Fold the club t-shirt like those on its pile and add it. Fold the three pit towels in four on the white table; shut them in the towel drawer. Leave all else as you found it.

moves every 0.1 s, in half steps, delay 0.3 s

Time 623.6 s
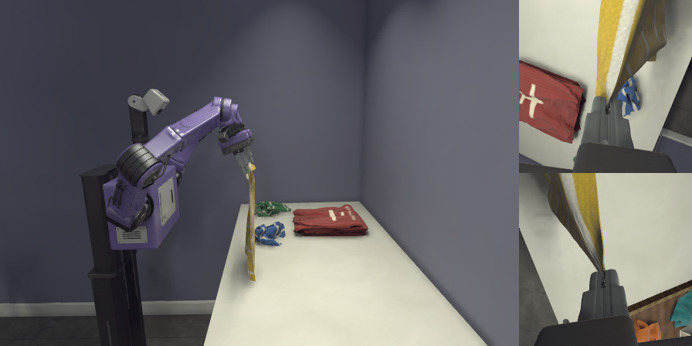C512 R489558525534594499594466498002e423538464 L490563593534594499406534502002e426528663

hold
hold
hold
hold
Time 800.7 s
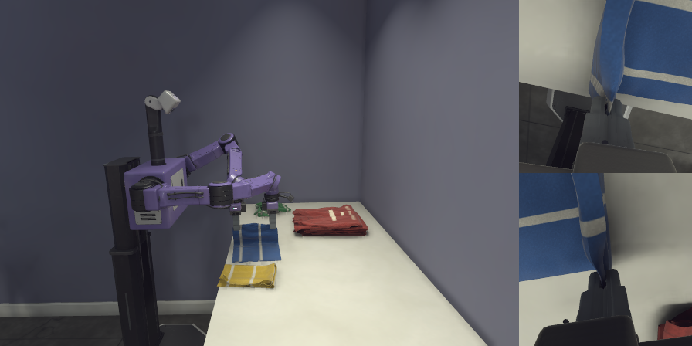C512 R511643619500600500497500600004e462583551 L469643616500600500503500400004e458554692

hold
hold
hold
hold
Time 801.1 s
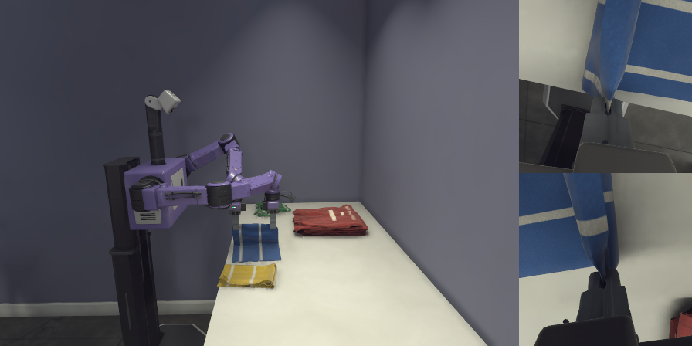C512 R511641614500600500497500600004e461581546 L469641611500600500503500400004e459554688

hold
hold
Le503508503
Le509524512
Le517546521
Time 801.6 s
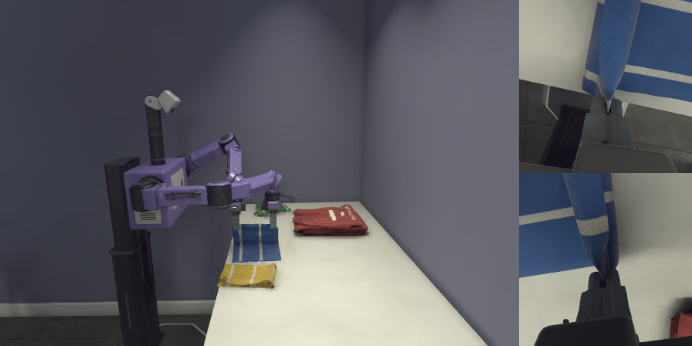C512 R511641614500600500497500600004e461581546 L469641611500600500503500400004e459554688

Le520562524
R499500496502500500500 L501500498e519564520
R501502485504500501500 L501502487504500499500e515544494
R501502471508500500500 L502504473508500500500
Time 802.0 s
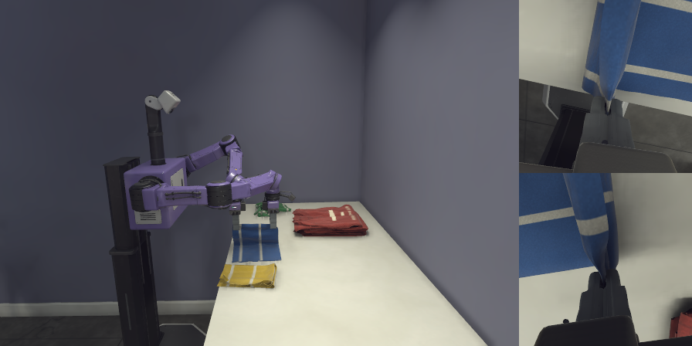C512 R511641614500600500497500600004e461581546 L469641611500600500503500400004e460557689

R501506454513500501500 L500508455513500501500
R501512442516500500500e482522426 L501512444516500500500
R501518436521500501500e478532423 L502516438518500500500
R503522434521500501500 L501520436520500499500
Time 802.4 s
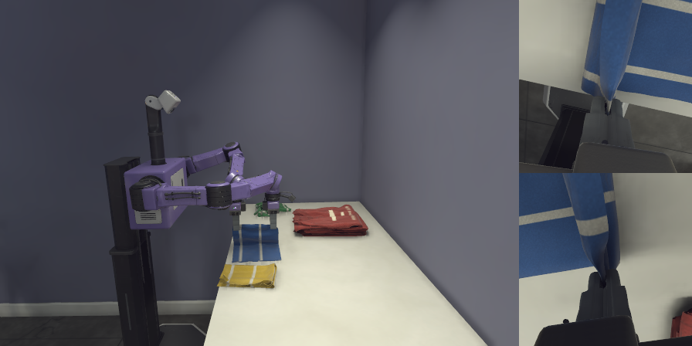C512 R511641613500600501497499600004e461582544 L470641610500600501503501400004e463565689

R503526436523500501500 L502524438523500501500e491518391
R502530438523500501500 L500530440523500501500
R503536442525500500500 L499536443523500501500
R502542446525500500500 L500542447522500499500
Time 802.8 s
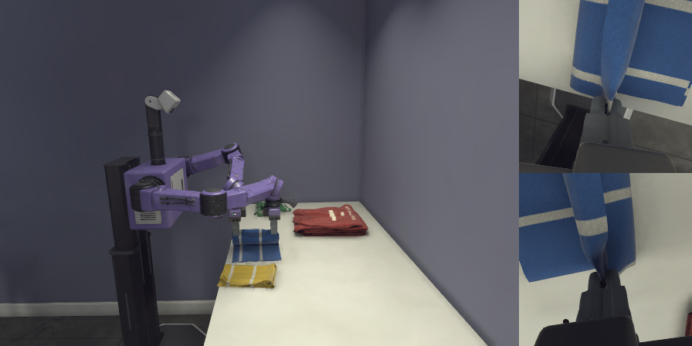C512 R511644602499599512497488599004e457586531 L470644600499599512503512401004e463565674

R502546450525500500500 L501546451522500499500e468546401
R502548456523500501500 L500548455522502499500e468568411
R500540467518500500500 L497540464518502500500e477586438
R501530477512502499500e483520481 L498530476512500499500e488592466
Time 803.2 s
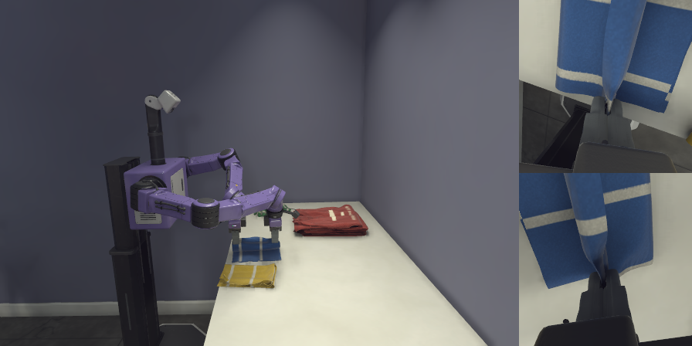C512 R512650592499597526497474597004e451592520 L470649590498597525503525403004e460570655

R501518487e489516490 L500518490e495566487
hold
R500502500502500500500
hold
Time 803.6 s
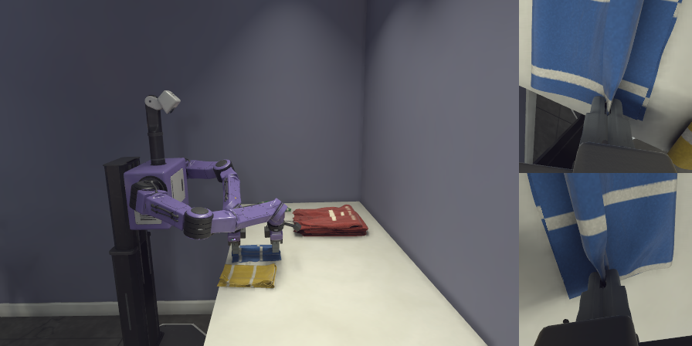C512 R512657585499593536497464593004e447597514 L470656583499593536503536407004e456582643

R500500500 L500500500
R500500500500500500518 L500500500500500502518
R501496496 L501496496496500501500
R501490487498500500527 L499492488490500500530
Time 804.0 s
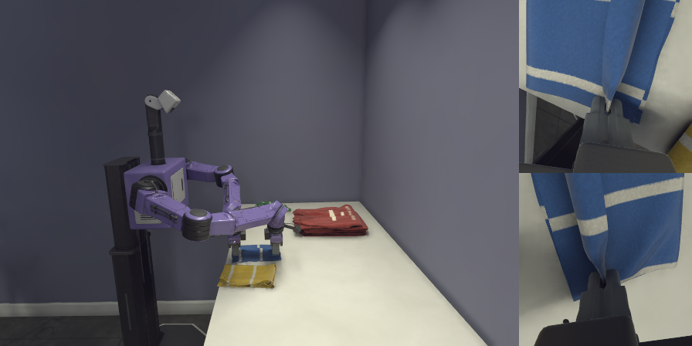C512 R512658585499593538497462593004e446598514 L470657583499593537503537407004e456586643

R499484480496500501500 L500484482484500500500
R499480478494500499500 L499480478481500498500
R498472482490502500500 L498472484481500498500
R499462486487504499505 L496466493481500498505e519488535
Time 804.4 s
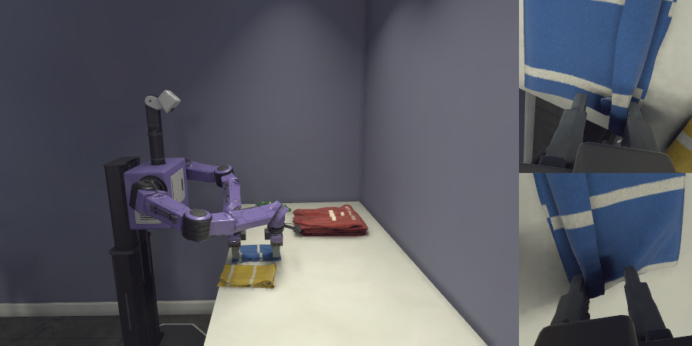C512 R512657584499593537497463593045e446598514 L470657582499594535503535406045e456586644

R500452490484508500500 L497452505482500500500
R500440492480510501500 L498438517480502501500
R501436494476514502500 L503432528480504501500
R501440494474522504500 L507434537480510501500e526472582
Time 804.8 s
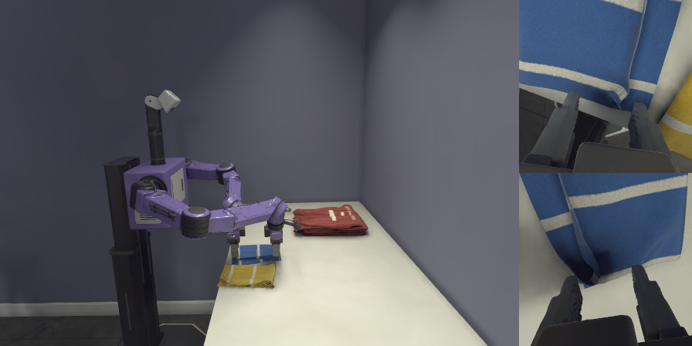C512 R512653581499594533498467594050e445595512 L470653579499597525503525403050e458584648

R501448496474526504500 L511440547482512500500e523482587
R501454496474526504500e518462524 L515442556484514500500e519486588
R501458496476524504500 L519444561486514501500e514490593
R501458496478524503500 L520446565486512501500
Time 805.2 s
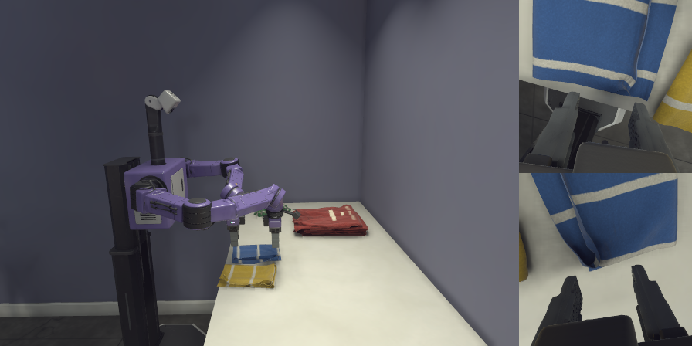C512 R512644579501597523504477597050e447587514 L470644582500599515502515401050e463579659

R501464498480520503500 L518454559490510502500
R500472498486516501500 L515464548492508502500
R500482500490510502500 L509476531
hold
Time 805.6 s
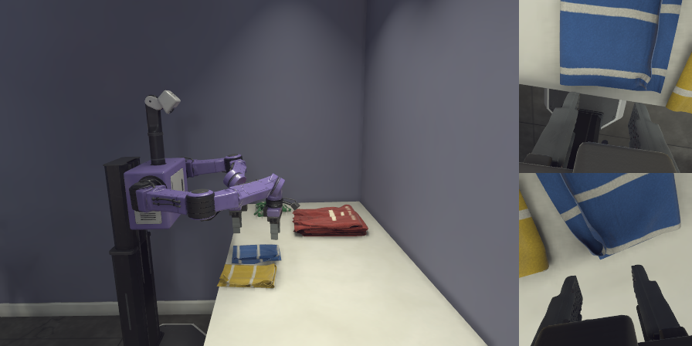C512 R512636579501600507521493598050e450581518 L473633593500600503493503400050e465577675

hold
hold
R499502502500498500496 L500502500500500500496
R499510513 L498512499
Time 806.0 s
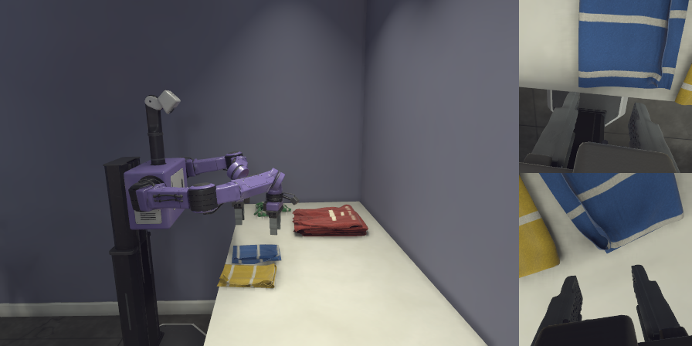C512 R512632578500600500528500596050e451577520 L475628599500600500490500401050e465575683

R496522526500496500492 L497528497500498500492e502518500
R495536540500494500500 L495546495500494500500e503530495
R494548551500494500489 L494562491500492500490e503538495
R495556555500492500500 L491572490500492500500e503544487
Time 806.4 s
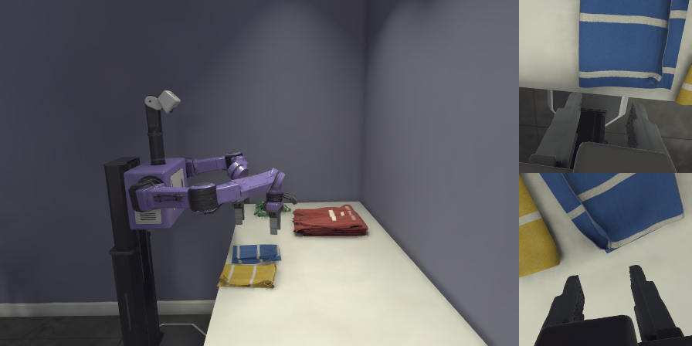C512 R512632579500600500528500596046e452577521 L475628599500600500489500401046e465575683

R492562553500492500490 L492576485500492500490e503542487
R493566541500490500500 L491578480500492500500
R494570526502492500494 L492578475500492500493e498548476
R496570509e501540504 L494576465500494498500
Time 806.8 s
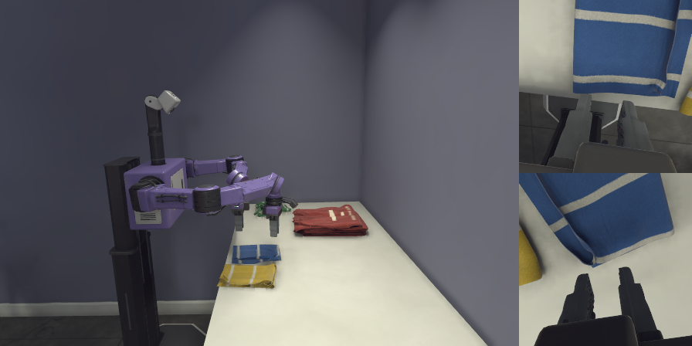C512 R511640586499600500524500597027e454580525 L474638598500600500493500400028e466581681

R495566495e497540495 L495570460
R495554487500498498500 L497554460
R497538480 L498536466
R498524474 L498522467
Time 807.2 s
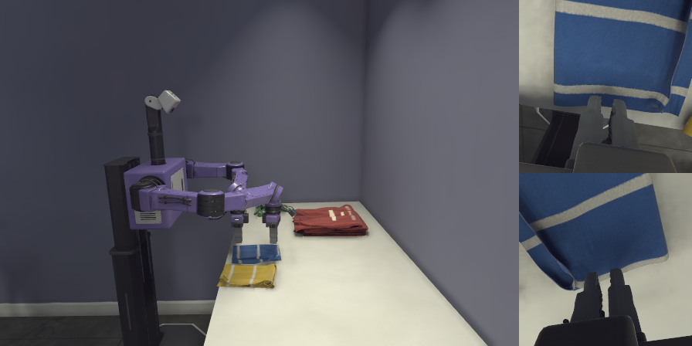C512 R510651592499600500520500598011e456586529 L473651594499600500498500400011e466589677

R498514467500500500503 L498514467498500500503
R499510461 L497508464
R499506459 L499506463500500500495
R499504459500500500495 L499504461
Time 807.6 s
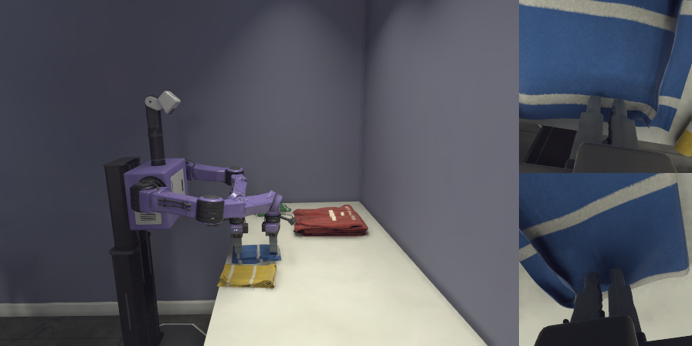C512 R510658589500600500519500598011e455590527 L472658588500600500498500400011e465593671

R499504459 L499502461
R499502459 L499502461e488506460
R499502459e484506475 L499502461e487508462
R499502461 L499502459e485510462
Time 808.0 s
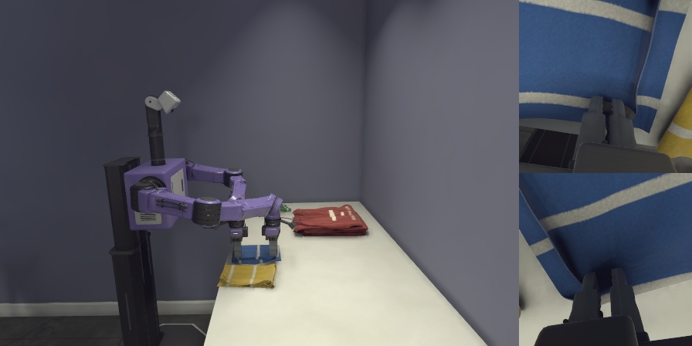C512 R510660582500600500519500598008e453590522 L472660582500600500498500400007e464594664

R499500461500500500505 L499498461498500500505
R500486467 L498486467
R499470471500502500509 L499470478500500500509
R499452480500508500500 L498452490
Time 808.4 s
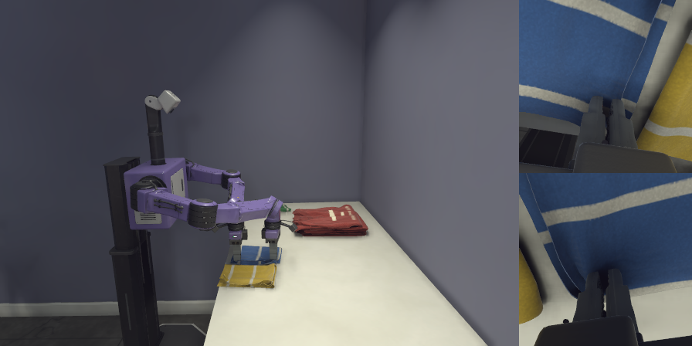C512 R510660576500600500519500598008e450591518 L472660575500600500498500400007e462595658

R498440484500516500510 L499440504500500498511e506470509
R496434491500524500500 L496432519e512468526
R494432493498530500508 L496428536500500500508
R493432496498532500500 L495430547
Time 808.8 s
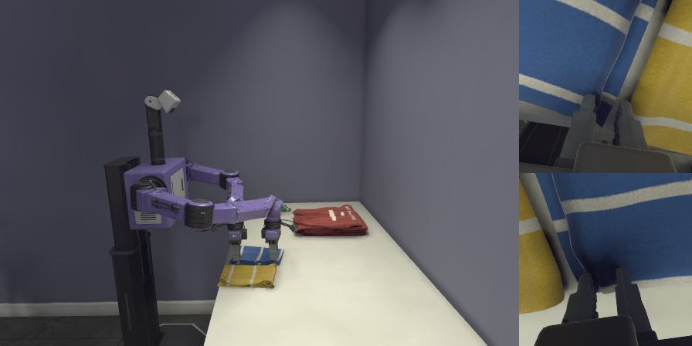C512 R510658571500600500520500598022e448589515 L472657571499600500498500400021e460593653

R491432498500530502507e492468492 L494428553500500500507
R491434498500528502500e492470494 L493430557
R491438498500524500503e492474494 L491432558500500500503
R493448497500520500500 L493444549
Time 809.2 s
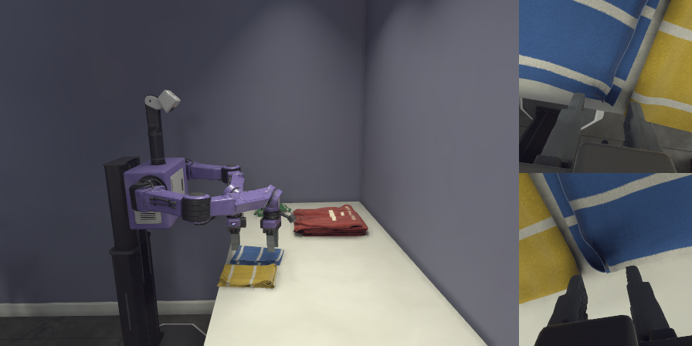C512 R509645569500600500535500594040e447582513 L471645575500600500498500400040e463586659

R496462499500514500500 L494458536
R498478499 L497476521
hold
hold
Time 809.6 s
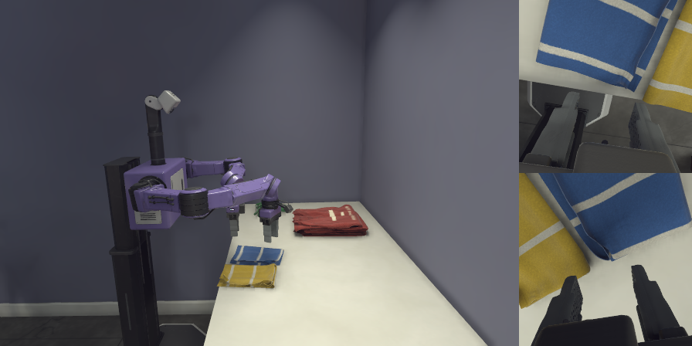C512 R507635569500600500549500587050e445578512 L470633584501600499498499400050e465579668

hold
hold
R502514508498494500493
R506532515498488500480
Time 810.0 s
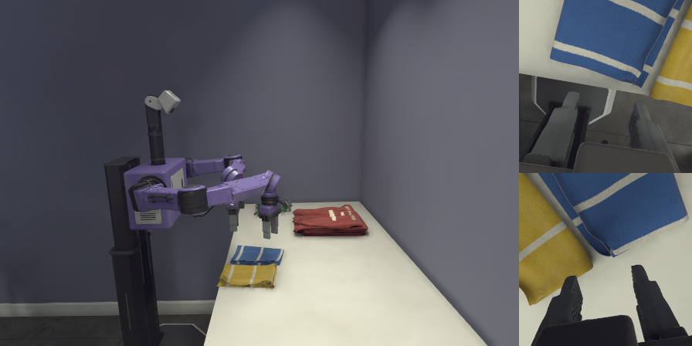C512 R507632568500600500551500586050e445576512 L470630587500600499498499400050e465577671

R512554524497480503500
R517570529496472501484
R518578531494466501500
R517580529494462501494e527546535
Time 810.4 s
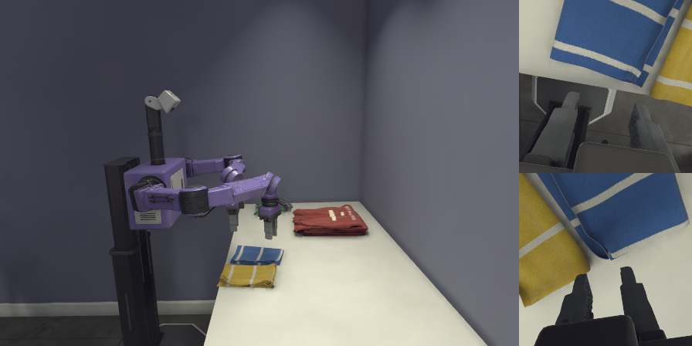C512 R508635570500600499548501588030e446577513 L470630587500600500498500400050e465577671

R511580520496466501500e519548528
R507576511496474501500e508546517 L500500500
R502564500498484500500 Le500502502
R501548494
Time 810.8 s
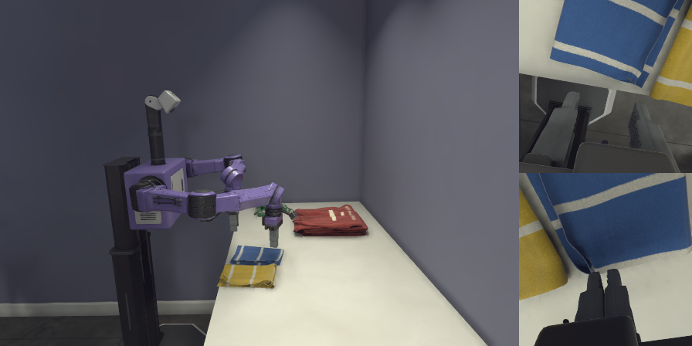C512 R511648574498600496530504595006e451582518 L470630587500600500498500400050e465577671

R499534494
R499520496
R500514498
R500512500
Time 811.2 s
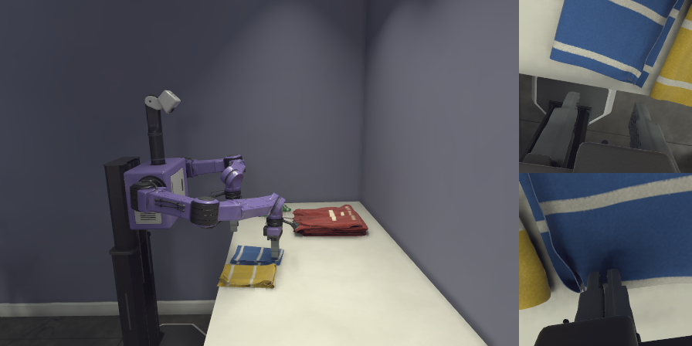C512 R511658575498600495521505598006e452589521 L470631587500600499498499400050e465577671

R500512500
R500512500500500500507
R499508496
R498504492500500500508
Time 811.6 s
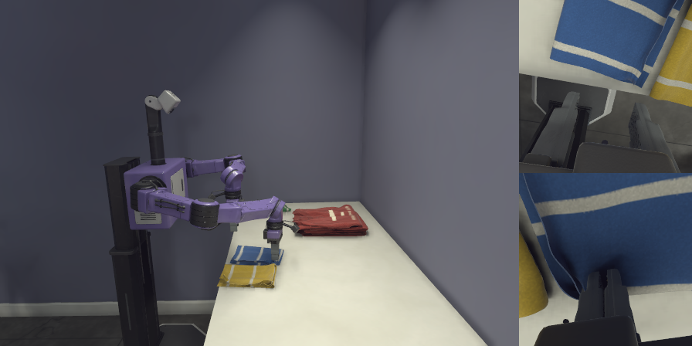C512 R511661574498600495521505598006e452591521 L470631587500600499498499400050e465577671

R498502490
R497500488500500500508
R497500488
R497500488500500500508
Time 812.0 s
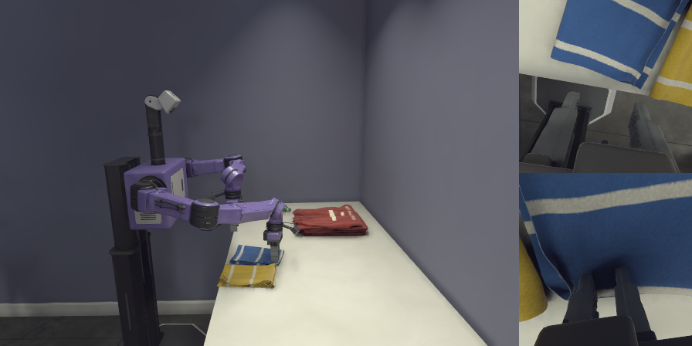C512 R511662574498600495521505598021e452591521 L470631587500600499498499400050e465577671

R497500488
R497500488
hold
R499496496
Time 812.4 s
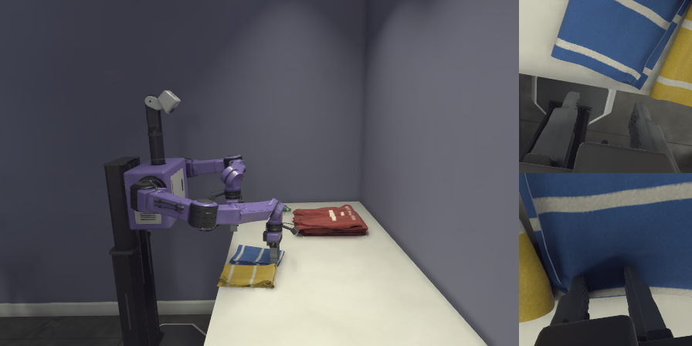C512 R511662572499600495521505598037e451591519 L470631587500600499498499400050e465577671

R500482498
R500466500500502500505
R498450500500508500500
R496440501502516500500
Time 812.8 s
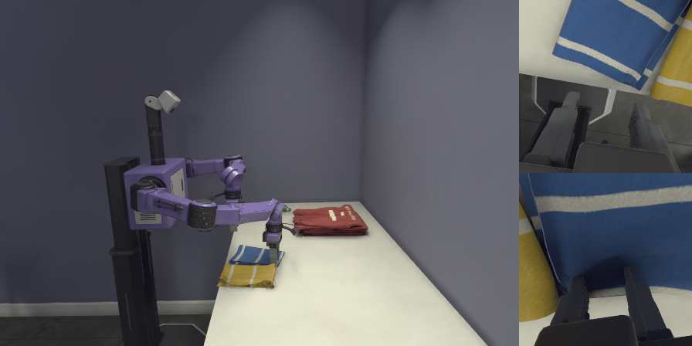C512 R510662571498600495521505598037e450591518 L470631587500600499498499400050e465577671

R492440500502528500500e493470487
R488440501503536497505e488472482
R482438502503542497500e488472482
R476434502504542499500
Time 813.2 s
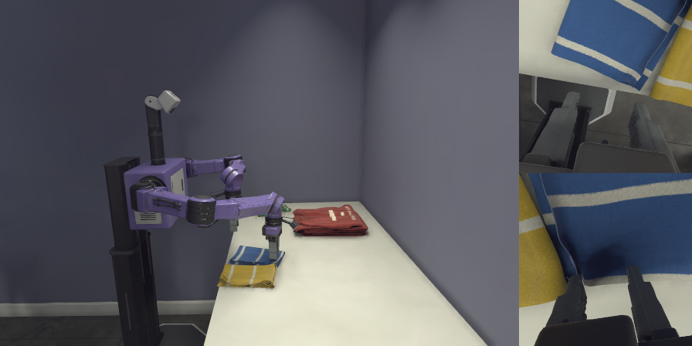C512 R510655571499600495525505597042e450587517 L470631587500600499498499400050e465577671

R470428503504544499500
R467426502504542499503
R472436503504534499500
R480450501502526500500
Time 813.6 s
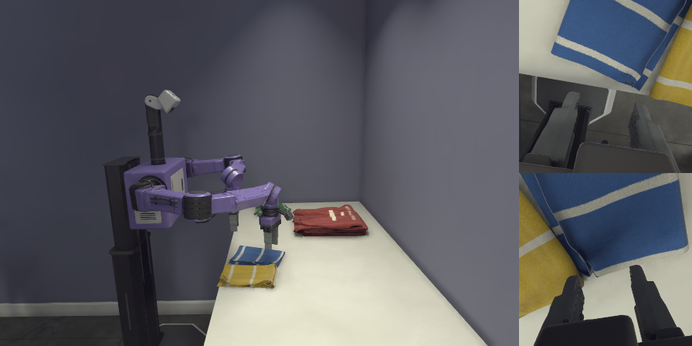C512 R507643571499600498548502588047e448582514 L470630587500600499498499400050e465577671

R488470501
hold
hold
hold
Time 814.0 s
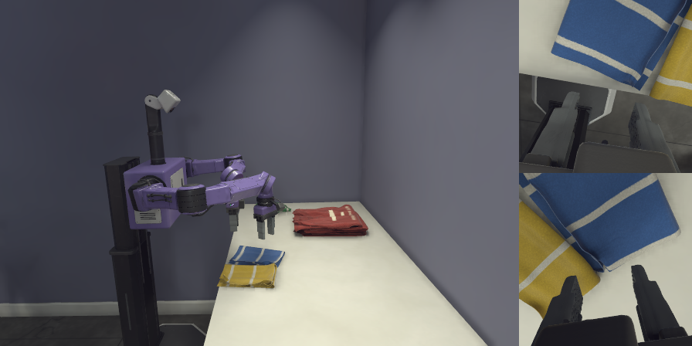C512 R502633571500600500564500577050e444575511 L470631587500600499498499400050e465577671

L504494524500496500500e503502520
L506488550500494500500e504498550
L510480586500490500500e503490582
L512476612500486500500e497482610
L514474628500484502500e489478620
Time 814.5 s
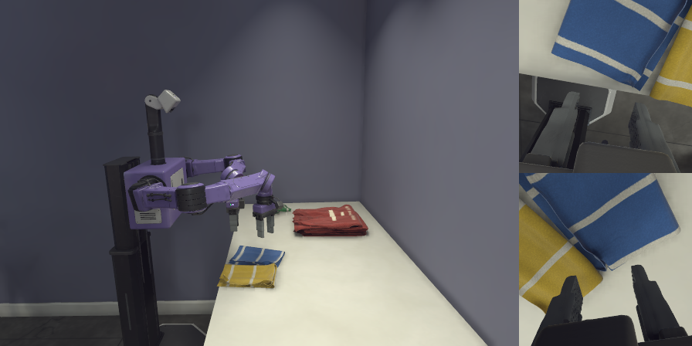C512 R502632571500600500565500576050e444574511 L470631587500600500498500400050e465577672

L515474634500482502500e480480624
L514474635502482501500e470484626
L514476635502482501500e462490624
L512478637502482501500e453494620
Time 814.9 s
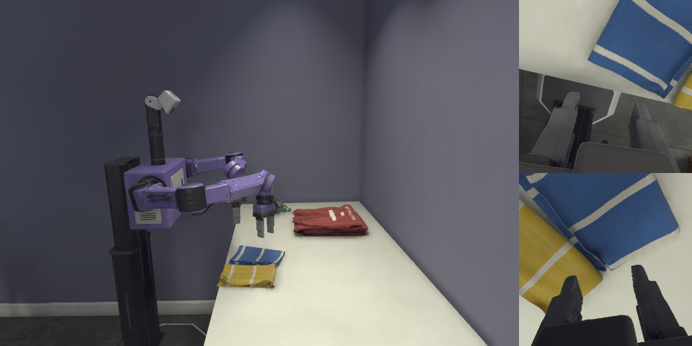C512 R502632571500600500565500576050e444574511 L472627601500600499504499400050e465575688

L512482637502482501500e444496618
L510486637502480501500e435502616
L512488637502480500500e427506610
L510490637502478500500e420506603
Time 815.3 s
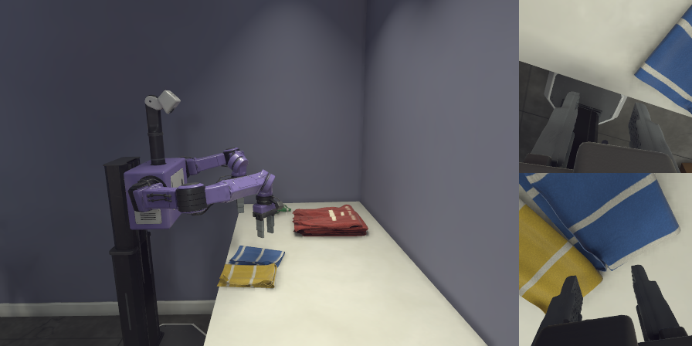C512 R502632571500600500565500576050e444574511 L474623626500600499516499401050e459573709

L510490637502476501500e416508594
L511490639500476502500e409508585
L511492639500476502500e404514580
L509494640500476502500e405514568
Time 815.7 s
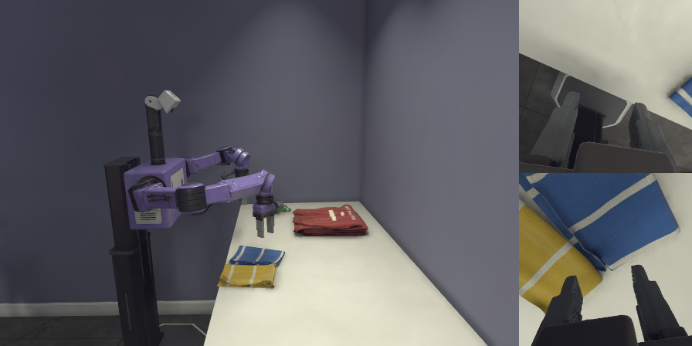C512 R502632571500600500565500576050e444574511 L476621648500600499527499404050e448574727

L508494638502474500500e405516560
L506496638502474500500e407522551
L507496634502474501500
L504498612502480501500
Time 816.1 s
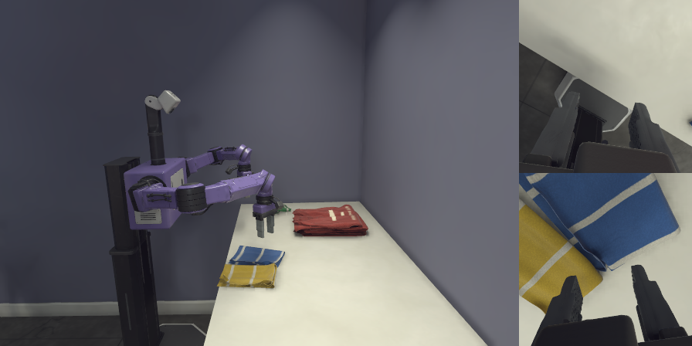C512 R502632571500600500565500576050e444574511 L478619671500600499540499408050e432576741

L503500583502484501500
L502500551
hold
hold
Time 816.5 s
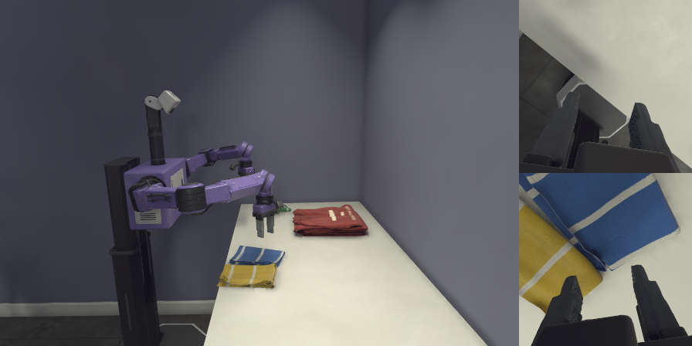C512 R502632571500600500565500576050e444574511 L479618693500600499552499415050e418579749

hold
hold
L513504513500504500505
L528508530500508500515
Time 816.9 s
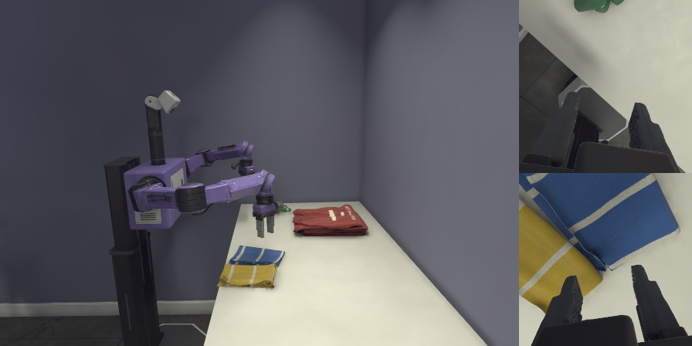C512 R502632571500600500565500576050e444574511 L479618699500600500556500417050e415580750

L547516550500514500500
L560520564500518500510
L569522574500522500500
L572522577500522498511
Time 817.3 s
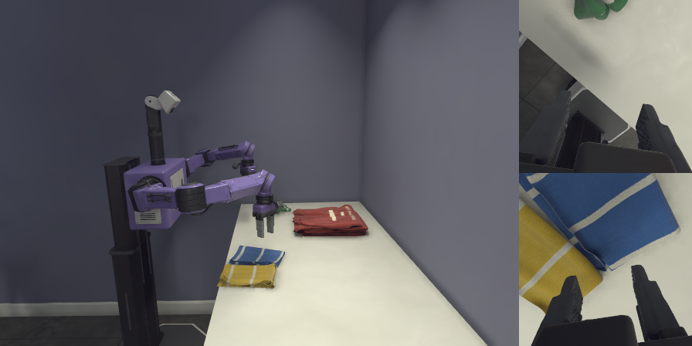C512 R502632571500600500565500576050e444574511 L482619702500600500553500415065e415580750

L574524577500524498500
L571522576500522498504
L560518562502518500500
L544514547502514500500
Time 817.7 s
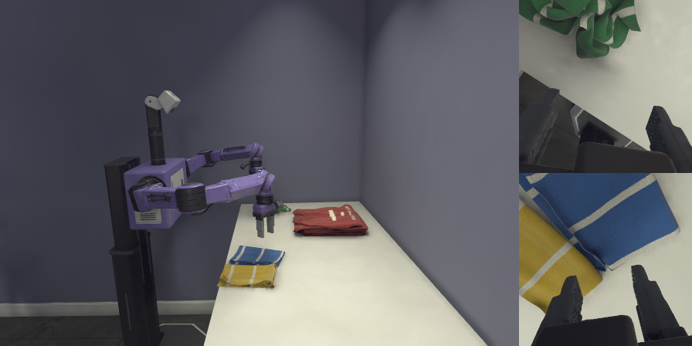C512 R502632571500600500565500576050e444574511 L493623714499600499543500410086e418580749

L525508527
hold
L503500503
hold
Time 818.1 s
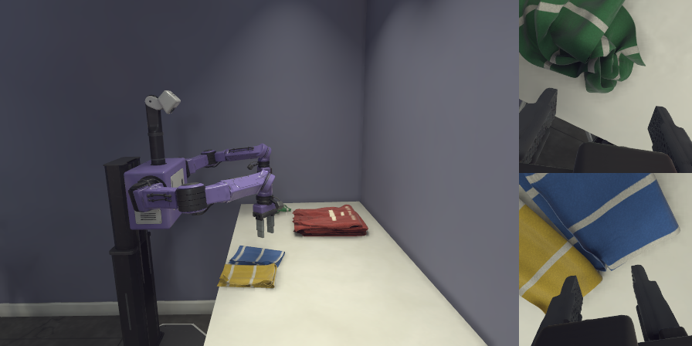C512 R502632571500600500565500576050e444574511 L503626724499600500533500406090e423581747

hold
L501500498500508500497
L501500496501518504495
L498500492501530506500e513506495
L497500488502538508496
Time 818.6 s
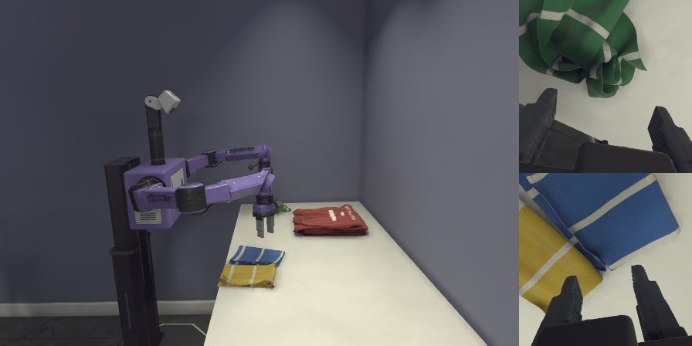C512 R502632571500600500565500576050e444574511 L504626725500600500532500405090e423581747

L499500486502544510500
L499500486502546510497
L499502486503548512500
L498502484502548510496
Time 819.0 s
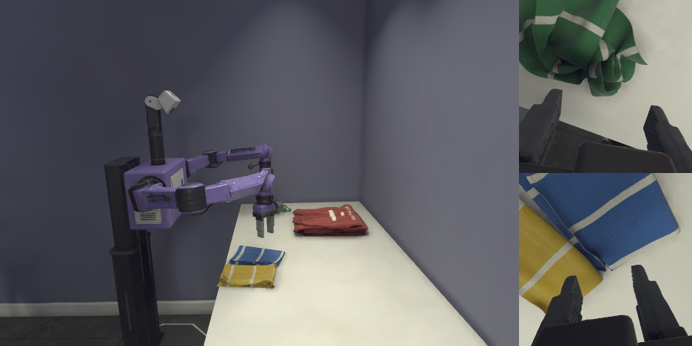C512 R502632571500600500565500576050e444574511 L503626724497600501519501402081e425581746

L499502486504546509500
L498502484504546509497
L500502484505546511500e520508489
L501504485503546512497e521508487
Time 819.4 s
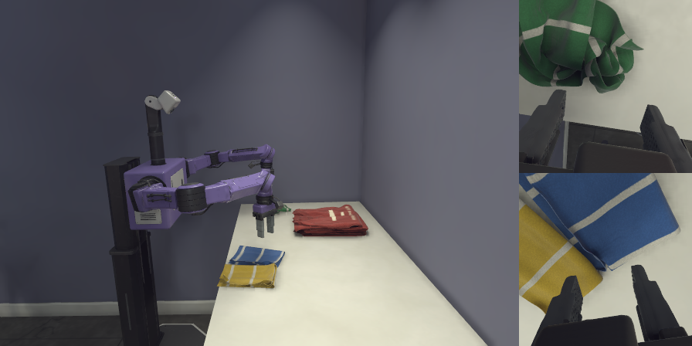C512 R502632571500600500565500576050e444574511 L503626722492600503495503400074e428581744

L501504485503546512500
L501506485502548510496
L500504484502548510500
L500504482502546510497
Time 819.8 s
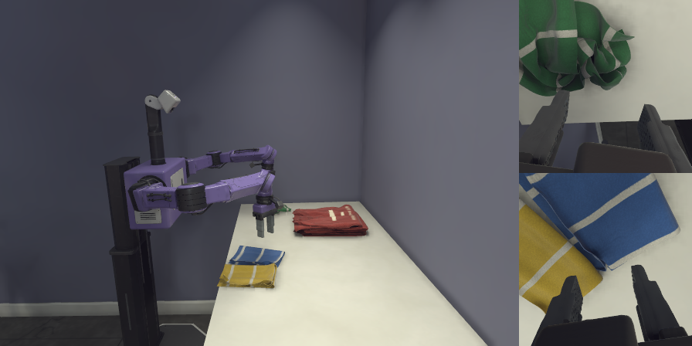C512 R502632571500600500565500576050e444574511 L503627719487599509465504406068e432582742

L500504484504546509500
L500504484504546509497
L500506484507546511500
L500506484511544510497e518508488
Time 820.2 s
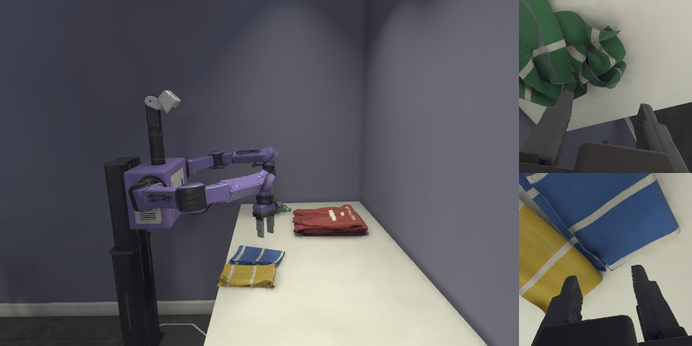C512 R502632571500600500565500576050e444574511 L503628716485598514441502420061e434582740

L502510483517544510500e519512485
L502512483520542508500e521504483
L503516479523542509500e524498480
L503518479522542507495e524492480
